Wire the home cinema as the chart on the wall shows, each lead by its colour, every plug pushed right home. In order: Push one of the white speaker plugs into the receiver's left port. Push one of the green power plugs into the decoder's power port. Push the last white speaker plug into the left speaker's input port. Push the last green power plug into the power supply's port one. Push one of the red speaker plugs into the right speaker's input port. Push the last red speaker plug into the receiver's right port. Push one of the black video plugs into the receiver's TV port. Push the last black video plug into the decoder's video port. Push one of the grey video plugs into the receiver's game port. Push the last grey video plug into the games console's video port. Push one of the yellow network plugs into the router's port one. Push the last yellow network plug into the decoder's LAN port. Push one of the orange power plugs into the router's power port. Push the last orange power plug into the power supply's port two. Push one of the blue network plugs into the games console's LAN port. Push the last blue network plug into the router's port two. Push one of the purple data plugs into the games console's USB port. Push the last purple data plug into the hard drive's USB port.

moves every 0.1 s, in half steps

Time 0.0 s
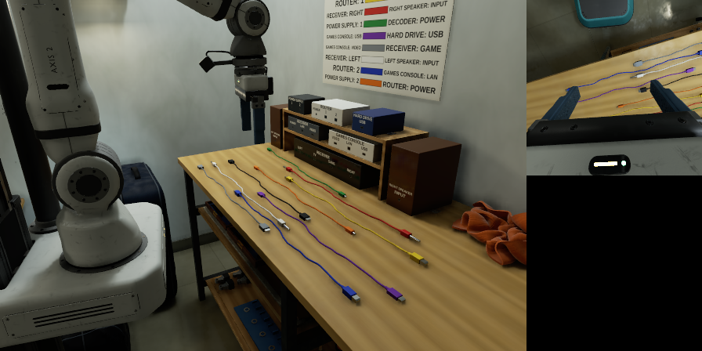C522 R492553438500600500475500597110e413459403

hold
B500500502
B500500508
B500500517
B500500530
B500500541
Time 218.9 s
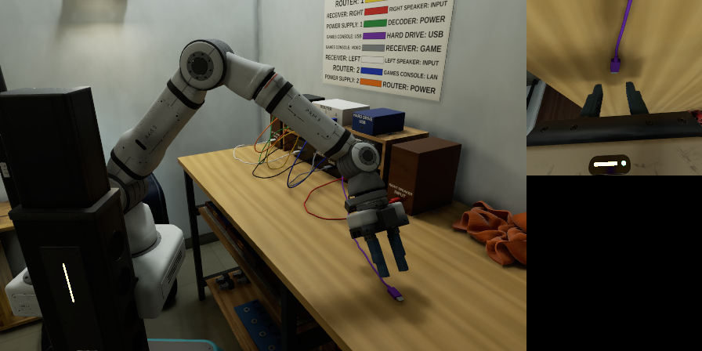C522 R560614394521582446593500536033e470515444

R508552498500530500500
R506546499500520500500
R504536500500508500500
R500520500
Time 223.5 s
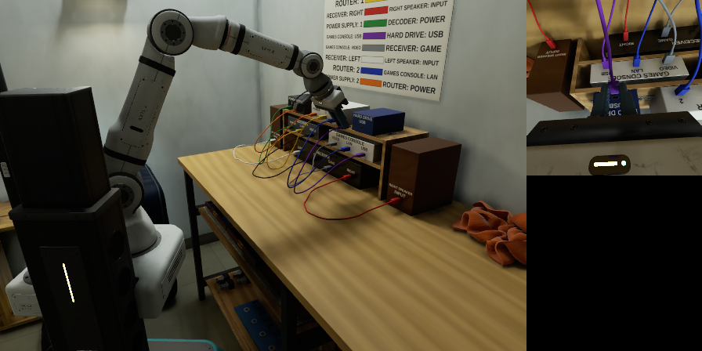C522 R561570521552581525457501590015e444498474

R535518516
R525508510
R514502506
R508502503
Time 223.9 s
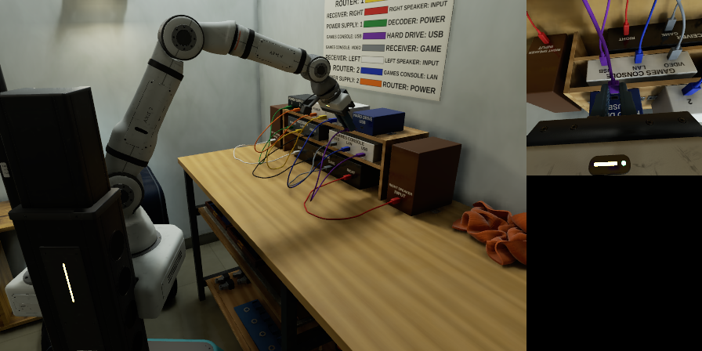C522 R566572523553581525457500590015e450501476

hold
hold
hold
hold
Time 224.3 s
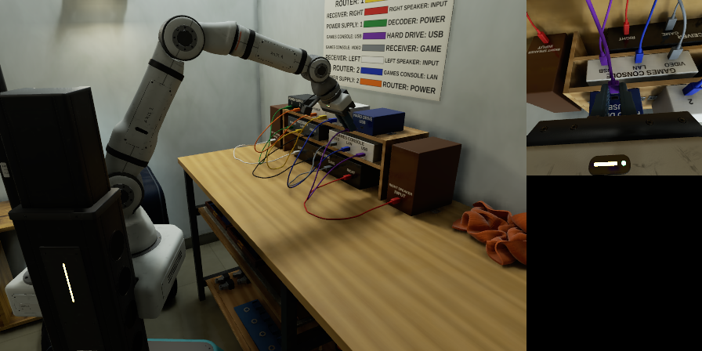C522 R566572523553581525457500590015e450501476

R511498504501500502500
R521496507
R527498509499498503500
R522498509
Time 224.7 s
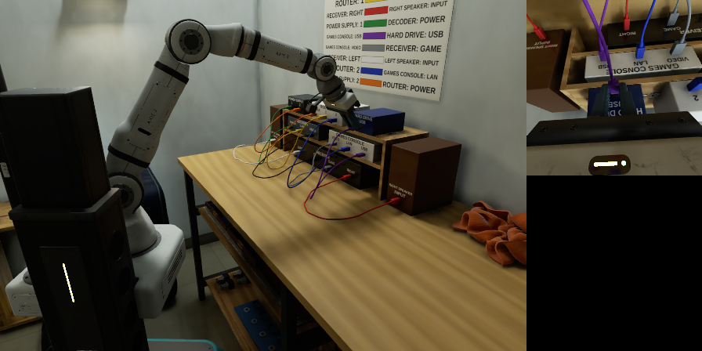C522 R570571525551582525456500590015e454503478

R520498508
R517500507
R514498506501500497500
hold
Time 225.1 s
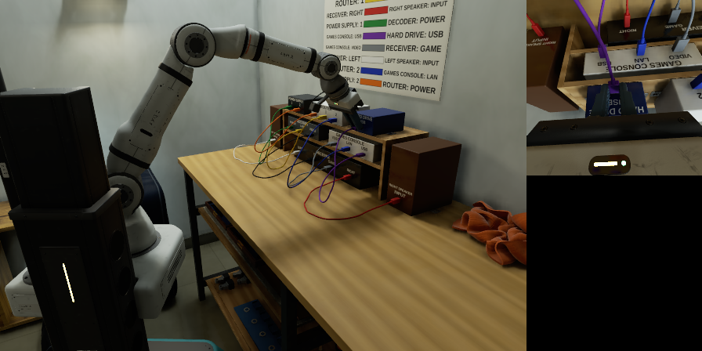C522 R572571525551583525456500590015e457505479

hold
R514500506
R518500509
R518502509
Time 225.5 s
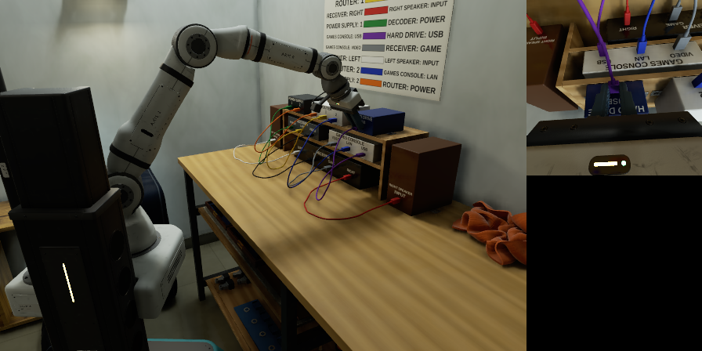C522 R573572526551582525456500590015e457506479

hold
hold
R512500505
hold
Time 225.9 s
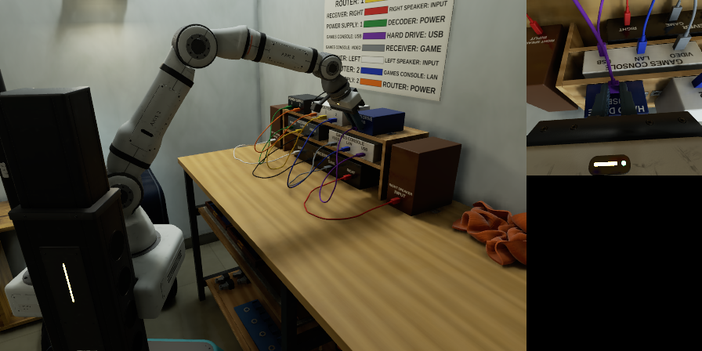C522 R573571526551583525456500590015e458506479

hold
R505500502
R496500497
hold
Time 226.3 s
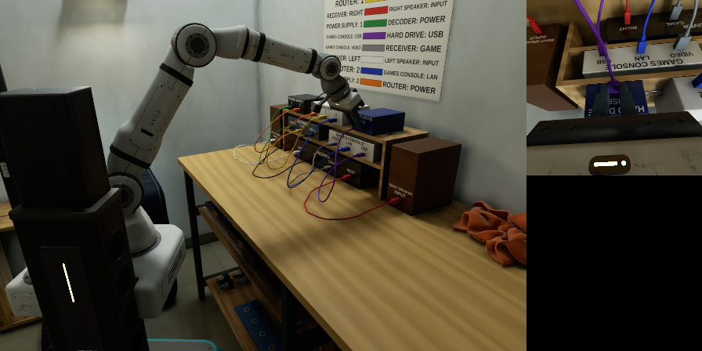C522 R573572526552581526456500590015e457506479

hold
hold
R496498497499500503515
R497498499
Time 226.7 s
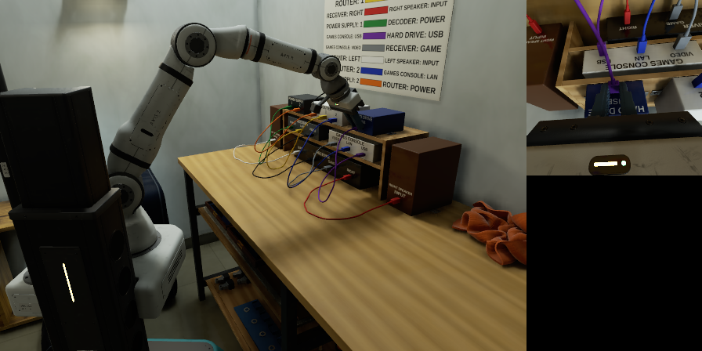C522 R573572526551582526456500590019e456505479

R499498498500502500500
R500500500
R500502500500500500500
hold
R500500500
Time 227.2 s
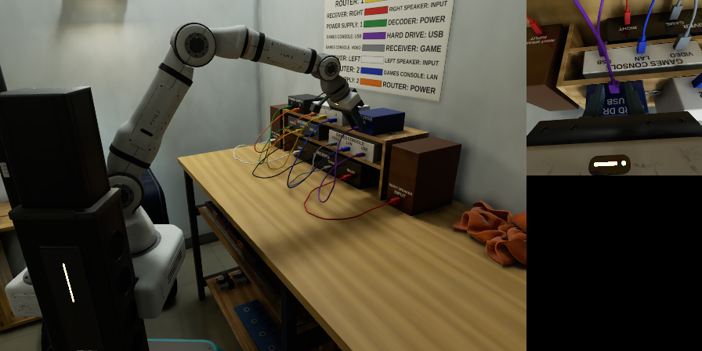C522 R573571526552582525456500590030e456505479

hold
R496494497
R477468489
R453440477
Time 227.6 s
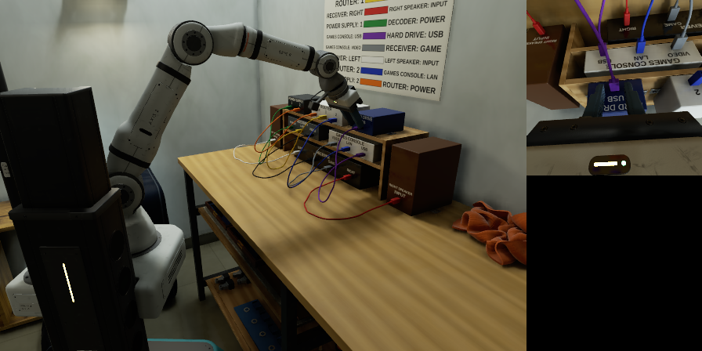C522 R570568525552582525456500590030e455504478

R429426466
R417436459
R406458455
R397478450498500501524
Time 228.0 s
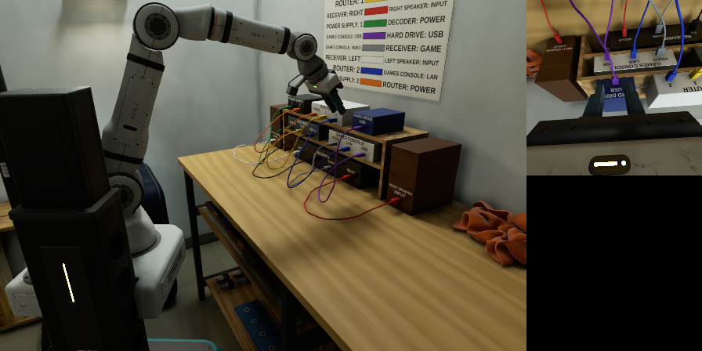C522 R552556516552581525456500590030e438495471

R395494450
R397506450499500503540
R404528454501500502535
R417548459500500500540
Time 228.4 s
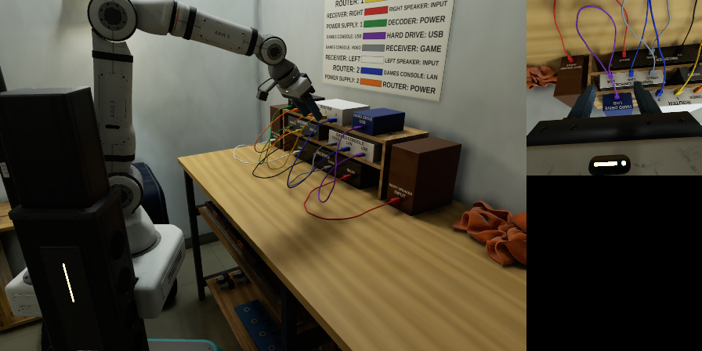C522 R532559506552581526456500590064e417490463

R441562471498502501540
R467564483498500501532
R483556493499500503500
R490540494
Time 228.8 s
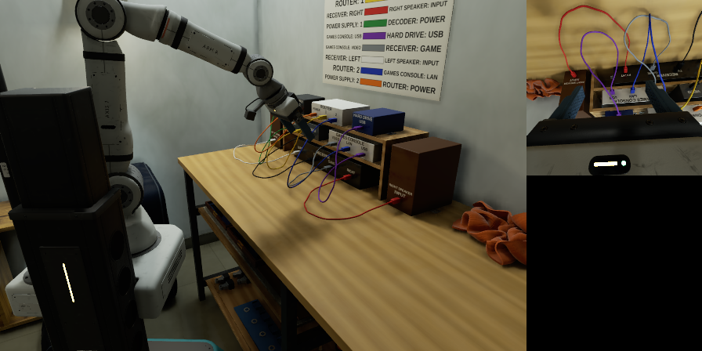C522 R525571503552582525457500590100e412489461

R492522497
R497512499
hold
R500502500
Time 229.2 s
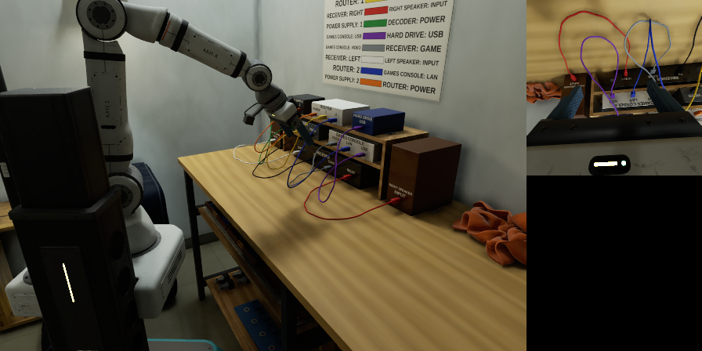C522 R525573503552582525457500590100e412489461

hold
hold
hold
hold
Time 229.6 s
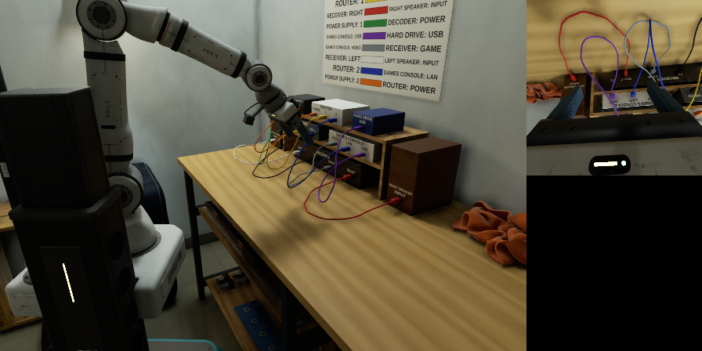C522 R525573503552582525457500590100e412489461

hold
hold
hold
hold
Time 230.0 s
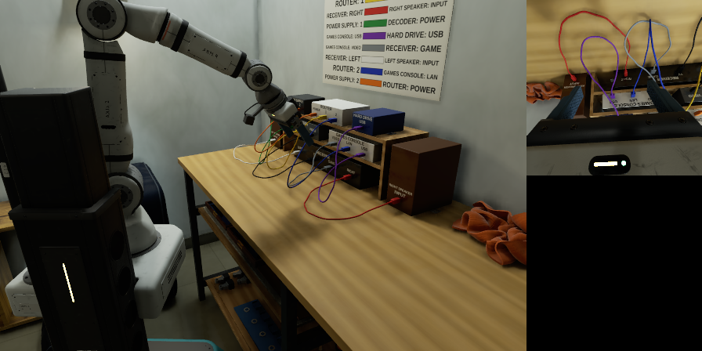C522 R525573503552582525457500590100e412489461

done
